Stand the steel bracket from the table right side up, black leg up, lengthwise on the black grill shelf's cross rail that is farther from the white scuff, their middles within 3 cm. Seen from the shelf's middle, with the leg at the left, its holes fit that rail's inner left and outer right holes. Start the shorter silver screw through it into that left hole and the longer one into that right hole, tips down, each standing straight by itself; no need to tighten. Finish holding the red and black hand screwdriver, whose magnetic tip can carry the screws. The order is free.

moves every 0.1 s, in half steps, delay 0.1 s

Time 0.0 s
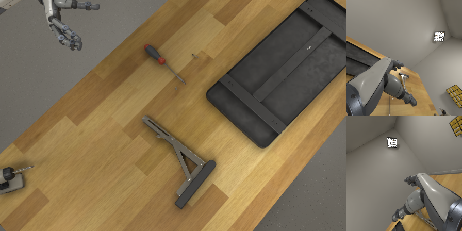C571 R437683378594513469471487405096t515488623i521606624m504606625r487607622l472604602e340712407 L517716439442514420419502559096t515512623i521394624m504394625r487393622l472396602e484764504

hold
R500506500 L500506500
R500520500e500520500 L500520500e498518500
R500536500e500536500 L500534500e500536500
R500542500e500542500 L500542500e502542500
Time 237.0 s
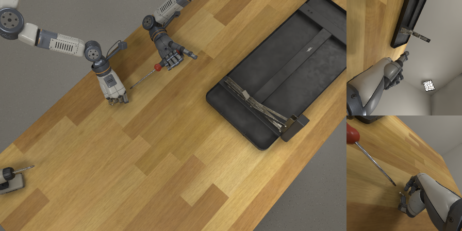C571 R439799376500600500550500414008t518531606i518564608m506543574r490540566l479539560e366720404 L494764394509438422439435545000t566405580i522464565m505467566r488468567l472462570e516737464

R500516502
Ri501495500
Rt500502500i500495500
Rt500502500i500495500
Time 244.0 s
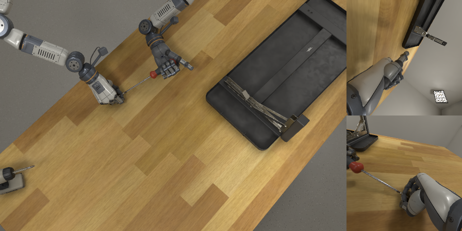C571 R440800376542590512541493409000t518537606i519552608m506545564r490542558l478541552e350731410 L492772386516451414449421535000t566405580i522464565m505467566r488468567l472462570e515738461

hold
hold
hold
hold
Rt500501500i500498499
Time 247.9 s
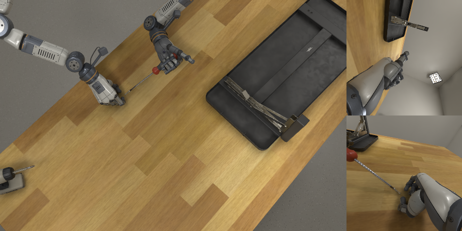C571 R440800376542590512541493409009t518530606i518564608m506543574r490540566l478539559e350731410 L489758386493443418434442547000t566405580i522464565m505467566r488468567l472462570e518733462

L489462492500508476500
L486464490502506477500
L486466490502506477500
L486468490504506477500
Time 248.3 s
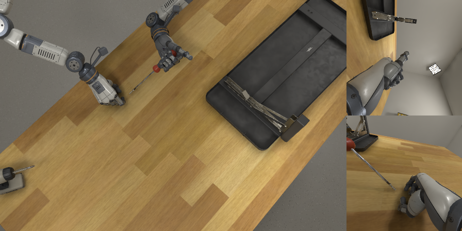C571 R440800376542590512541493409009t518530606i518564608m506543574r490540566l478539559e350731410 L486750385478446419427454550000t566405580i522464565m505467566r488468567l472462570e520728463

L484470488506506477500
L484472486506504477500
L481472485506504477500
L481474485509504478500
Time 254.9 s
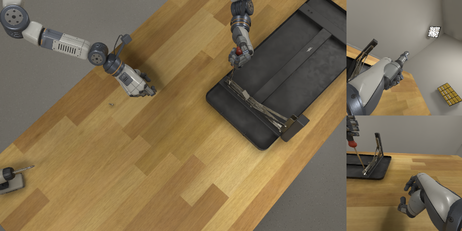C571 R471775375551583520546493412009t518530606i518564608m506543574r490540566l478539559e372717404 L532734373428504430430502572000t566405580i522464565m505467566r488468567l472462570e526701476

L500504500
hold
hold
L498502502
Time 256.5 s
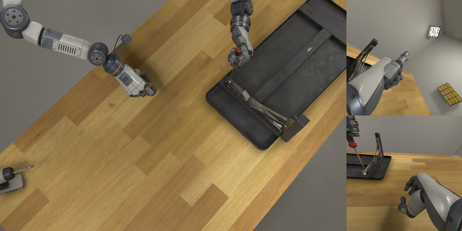C571 R471775375551583520546493412009t518530606i518564608m506543574r490540566l478539559e372717404 L532734374428504430430502572000t566405580i522464565m505467566r488468567l472462570e526700476

hold
hold
hold
hold
L502500500
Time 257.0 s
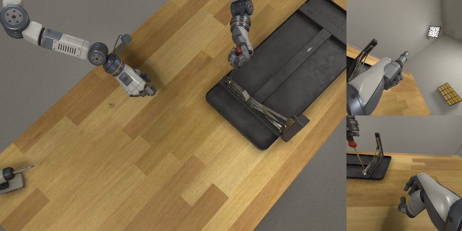C571 R471775375551583520546493412009t518530606i518564608m506543574r490540566l478539559e372717404 L532734373428504430430502572000t566405580i522464565m505467566r488468567l472462570e526700476

hold
hold
hold
L498502500
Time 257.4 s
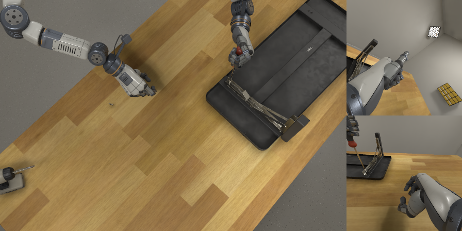C571 R471775375551583520546493412009t518530606i518564608m506543574r490540566l478539559e372717404 L532734373428504430430502572000t566405580i522464565m505467566r488468567l472462570e526700476

hold
L500504500
hold
L500502500
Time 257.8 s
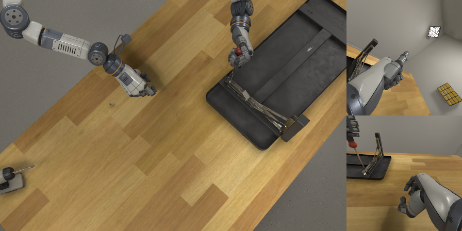C571 R471775375551583520546493412009t518530606i518564608m506543574r490540566l478539559e372717404 L532734373428504430430502572000t566405580i522464565m505467566r488468567l472462570e526701476

hold
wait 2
L500502500
hold
L500502500
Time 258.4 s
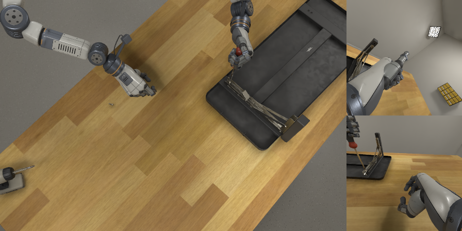C571 R471775375551583520546493412009t518530606i518564608m506543574r490540566l478539559e372717404 L532735373428504430430502572000t566405580i522464565m505467566r488468567l472462570e526701476

hold
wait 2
L500500500
hold
L500502500
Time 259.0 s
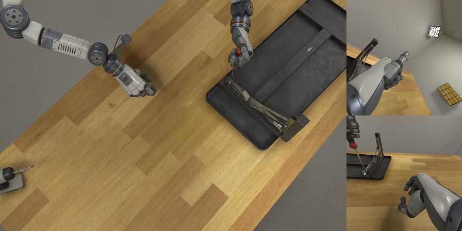C571 R471775375551583520546493412009t518530606i518564608m506543574r490540566l478539559e372717404 L532735373428504430430502572000t566405580i522464565m505467566r488468567l472462570e526701476

hold
hold
hold
hold
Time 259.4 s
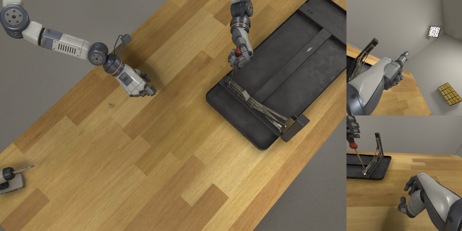C571 R471775375551583520546493412009t518530606i518564608m506543574r490540566l478539559e372717404 L532735373428504430430502572000t566405580i522464565m505467566r488468567l472462570e526701475

L500502500
hold
hold
hold
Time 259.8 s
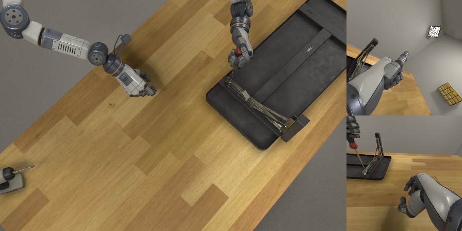C571 R471775375551583520546493412009t518530606i518564608m506543574r490540566l478539559e372717404 L532735373428504430430503572000t566405580i522464565m505467566r488468567l472462570e526701475

hold
L500500500
hold
L500498500
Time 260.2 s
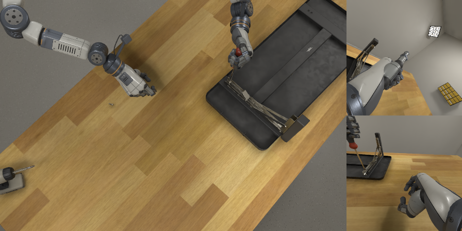C571 R471775375551583520546493412009t518530606i518564608m506543574r490540566l478539559e372717404 L532735373428505430430502572000t566405580i522464565m505467566r488468567l472462570e526701475

hold
L500496500
hold
hold
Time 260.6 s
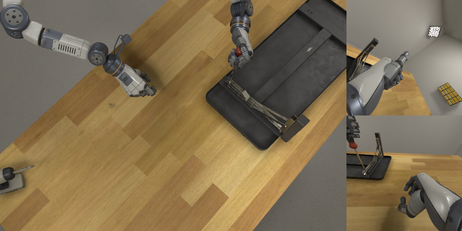C571 R471775375551583520546493412009t518530606i518564608m506543574r490540566l478539559e372717404 L532735373428504430430502572000t566405580i522464565m505467566r488468567l472462570e526701476

hold
L500500500
L500502500
L500504500
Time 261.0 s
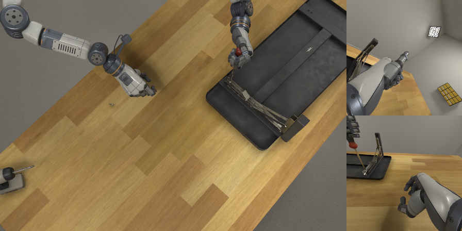C571 R471775375551583520546493412009t518530606i518564608m506543574r490540566l478539559e372717404 L532735373428504430430503572000t566405580i522464565m505467566r488468567l472462570e526701476

hold
L500502500
L500504500
hold
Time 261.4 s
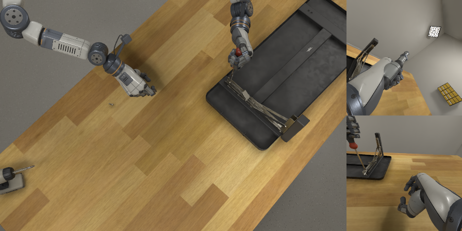C571 R471775375551583520546493412009t518530606i518564608m506543574r490540566l478539559e372717404 L532735373428504430430503572000t566405580i522464565m505467566r488468567l472462570e526701475

L500506500
hold
hold
hold
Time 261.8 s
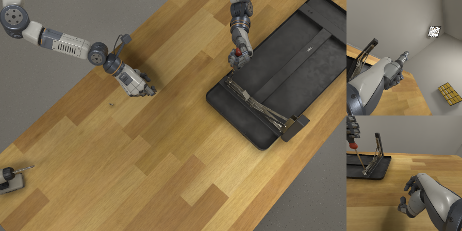C571 R471775375551583520546493412009t518530606i518564608m506543574r490540566l478539559e372717404 L532735373428505430430503572000t566405580i522464565m505467566r488468567l472462570e526701475

L500504500
L500502500
L500500500
hold
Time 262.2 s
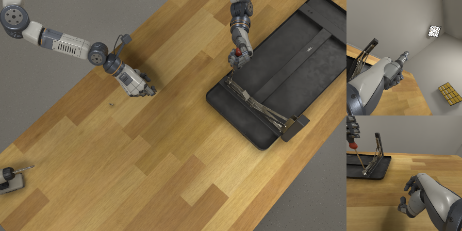C571 R471775375551583520546493412009t518530606i518564608m506543574r490540566l478539559e372717404 L532735373428505430430503572000t566405580i522464565m505467566r488468567l472462570e526701475

L502498500
hold
L500496500
hold
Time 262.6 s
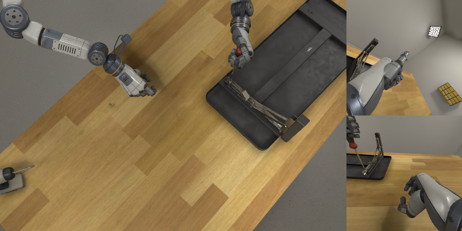C571 R471775375551583520546493412009t518530606i518564608m506543574r490540566l478539559e372717404 L532735373428504430430502572000t566405580i522464565m505467566r488468567l472462570e526701475

hold
hold
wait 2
L500498498
hold
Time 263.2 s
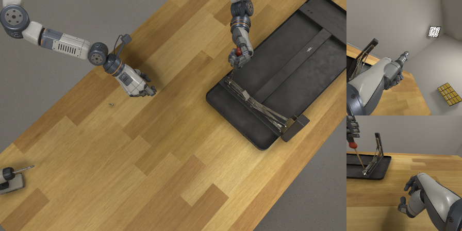C571 R471775375551583520546493412009t518530606i518564608m506543574r490540566l478539559e372717404 L532735373428504430430502572000t566405580i522464565m505467566r488468567l472462570e526701476

L500498500
hold
hold
hold
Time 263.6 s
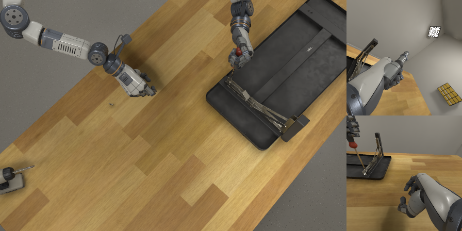C571 R471775375551583520546493412009t518530606i518564608m506543574r490540566l478539559e372717404 L532734373428504430430502572000t566405580i522464565m505467566r488468567l472462570e526701476

L500502500
hold
L498504500
L500504500
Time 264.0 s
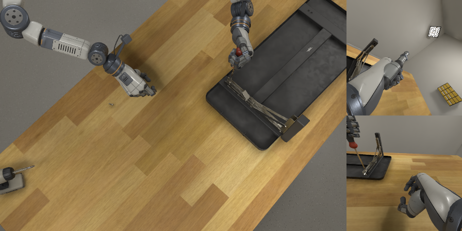C571 R471775375551583520546493412009t518530606i518564608m506543574r490540566l478539559e372717404 L532735373428504430430502572000t566405580i522464565m505467566r488468567l472462570e526701475

L500504500
L500504500
L500506500
L500508500
